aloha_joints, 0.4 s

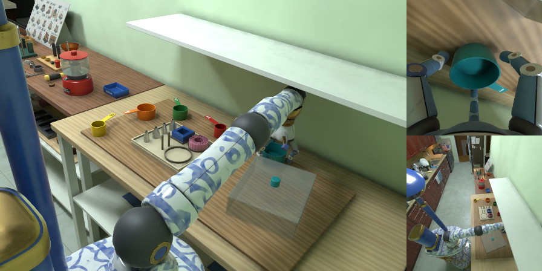R joints 3 68 28 36 -18 70 -88, 737 105 906, 13 17 -98, -18 97 14, 103, tips 0 -60 147, 52 30 147, -52 30 146. Torso joints 516. Base. Camera -216 -367 1585, 65 55 -52, 68 -73 6
[0.044, 1.179, 0.481, 0.627, -0.309, 1.229, -1.543, 0.73, 0.000, -0.060, 0.147, 0.052, 0.030, 0.147, -0.052, 0.030, 0.146, 0.516, 0.000, 0.000, 0.000]

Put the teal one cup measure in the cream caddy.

[0.044, 1.178, 0.480, 0.629, -0.309, 1.227, -1.542, 0.62, 0.000, -0.052, 0.147, 0.044, 0.026, 0.147, -0.045, 0.027, 0.146, 0.516, 0.000, 0.000, 0.000]
